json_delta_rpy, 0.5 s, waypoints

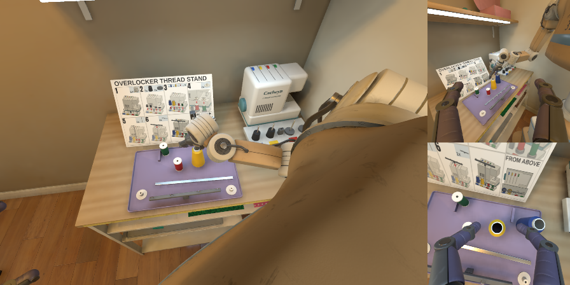R 415 -349 149, 43 -26 -86, -52 -85 0, 65, tips 0 -41 146, 0 40 147. L 346 111 392, 1 -99 -13, -100 -1 -2, 126, tips 0 75 146, 0 -74 147. Base. Head -48 52. Camera 65 -56 725, 41 -46 -79, -74 -67 0

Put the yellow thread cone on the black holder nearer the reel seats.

{"right": {"position": {"x": 0.0, "y": 2.2, "z": -62.4}, "grip": 0.52, "thumb": {"thumb_x": 0.0, "thumb_y": -0.2, "thumb_z": 0.0}, "index": {"index_x": 0.0, "index_y": 0.3, "index_z": 0.0}}, "left": {"position": {"x": 0.2, "y": -0.1, "z": -0.1}, "rotation": {"roll": 0.0, "pitch": -0.1, "yaw": 0.0}}, "base": {"forward": -0.1, "left": -0.2, "turn_left": 0.0}}
